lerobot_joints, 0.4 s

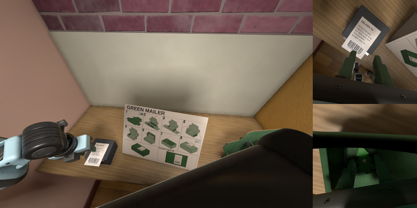R joints 123 124 -146 125 56 -62 10, 168 -498 22, 11 1 -99, 6 -100 0, 37. L joints 76 52 -73 130 61 -89 75, 393 193 187, 28 -7 -96, 0 -100 7, 36. Torso joints 502. Base. Camera 114 -25 634, 71 -23 -67, -30 -95 0
{"right_j1.pos": 123.2, "right_j2.pos": 124.4, "right_j3.pos": -145.5, "right_j4.pos": 124.6, "right_j5.pos": 55.6, "right_j6.pos": -61.8, "right_j7.pos": 9.9, "right_grip.pos": 33, "left_j1.pos": 75.7, "left_j2.pos": 51.8, "left_j3.pos": -72.5, "left_j4.pos": 130.2, "left_j5.pos": 61.4, "left_j6.pos": -89.2, "left_j7.pos": 74.8, "left_grip.pos": 33, "t1.pos": 501.8, "forward.pos": 0.0, "left.pos": 0.0, "turn_left.pos": 0.0}

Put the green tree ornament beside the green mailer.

{"right_j1.pos": 123.2, "right_j2.pos": 124.3, "right_j3.pos": -145.5, "right_j4.pos": 124.6, "right_j5.pos": 55.6, "right_j6.pos": -61.8, "right_j7.pos": 9.9, "right_grip.pos": 43, "left_j1.pos": 75.7, "left_j2.pos": 51.8, "left_j3.pos": -72.5, "left_j4.pos": 130.2, "left_j5.pos": 61.4, "left_j6.pos": -89.2, "left_j7.pos": 74.8, "left_grip.pos": 33, "t1.pos": 501.8, "forward.pos": 0.0, "left.pos": 0.0, "turn_left.pos": 0.0}
